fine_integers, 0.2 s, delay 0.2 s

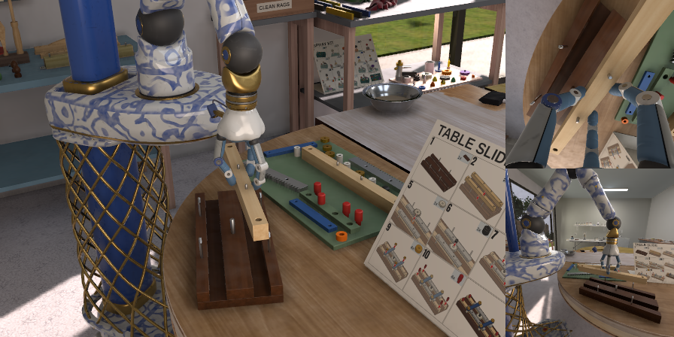R 395 -249 892, -5 -3 -100, 79 61 -6, 45, tips 0 -15 149, 30 24 146, -30 24 146. Base. Camera 937 -1207 1426, -43 80 -42, 89 45 -4
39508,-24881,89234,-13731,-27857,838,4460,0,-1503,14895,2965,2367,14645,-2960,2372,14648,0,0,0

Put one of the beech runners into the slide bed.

37252,-32182,88721,-14898,-27255,907,2932,0,-211,14400,2952,1600,14578,-2945,1603,14581,3,-1,0
